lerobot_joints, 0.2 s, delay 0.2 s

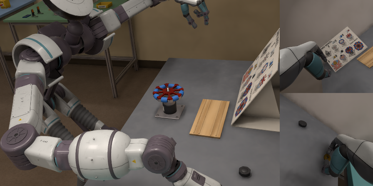R joints 109 53 -70 75 70 -56 13, 946 -424 -1, 3 -1 -100, 99 15 3, 13, tips 24 33 133, 26 80 135, 9 55 92. L joints 150 79 -84 133 66 -79 55, 639 329 302, 32 6 -94, -95 0 -32, 22, tips 21 -29 153, 22 -87 155, 9 -55 92. Torso joints 287. Camera 1196 -1034 815, -49 71 -50, 85 50 -13
{"right_j1.pos": 109.4, "right_j2.pos": 53.3, "right_j3.pos": -70.1, "right_j4.pos": 74.7, "right_j5.pos": 70.3, "right_j6.pos": -56.1, "right_j7.pos": 12.9, "right_grip.pos": 11, "right_thumb_x.pos": 24.1, "right_thumb_y.pos": 33.4, "right_thumb_z.pos": 133.1, "right_index_x.pos": 26.0, "right_index_y.pos": 79.8, "right_index_z.pos": 134.9, "right_middle_x.pos": 8.6, "right_middle_y.pos": 54.7, "right_middle_z.pos": 91.6, "left_j1.pos": 149.6, "left_j2.pos": 78.8, "left_j3.pos": -84.0, "left_j4.pos": 133.4, "left_j5.pos": 65.8, "left_j6.pos": -78.6, "left_j7.pos": 55.3, "left_grip.pos": 18, "left_thumb_x.pos": 21.2, "left_thumb_y.pos": -28.7, "left_thumb_z.pos": 153.1, "left_index_x.pos": 22.2, "left_index_y.pos": -87.3, "left_index_z.pos": 155.0, "left_middle_x.pos": 8.8, "left_middle_y.pos": -54.6, "left_middle_z.pos": 92.3, "t1.pos": 286.6}

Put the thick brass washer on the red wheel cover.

{"right_j1.pos": 109.7, "right_j2.pos": 53.3, "right_j3.pos": -69.8, "right_j4.pos": 74.6, "right_j5.pos": 70.8, "right_j6.pos": -56.5, "right_j7.pos": 12.1, "right_grip.pos": 0, "right_thumb_x.pos": 24.1, "right_thumb_y.pos": 37.8, "right_thumb_z.pos": 131.3, "right_index_x.pos": 26.9, "right_index_y.pos": 73.9, "right_index_z.pos": 133.4, "right_middle_x.pos": 8.6, "right_middle_y.pos": 54.7, "right_middle_z.pos": 87.4, "left_j1.pos": 149.6, "left_j2.pos": 78.9, "left_j3.pos": -84.0, "left_j4.pos": 133.4, "left_j5.pos": 65.9, "left_j6.pos": -78.6, "left_j7.pos": 55.3, "left_grip.pos": 19, "left_thumb_x.pos": 21.4, "left_thumb_y.pos": -28.4, "left_thumb_z.pos": 153.1, "left_index_x.pos": 22.2, "left_index_y.pos": -86.3, "left_index_z.pos": 154.2, "left_middle_x.pos": 8.8, "left_middle_y.pos": -54.7, "left_middle_z.pos": 92.2, "t1.pos": 286.5}
